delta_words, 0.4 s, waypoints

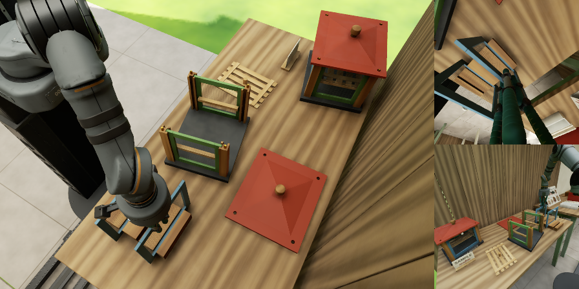R -152 760 228, 0 100 0, 86 0 -51, 14. Base. Camera 1680, -1 86 51, 100 1 0

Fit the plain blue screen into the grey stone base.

R up 9 tipaway 0 close 13 B500500500
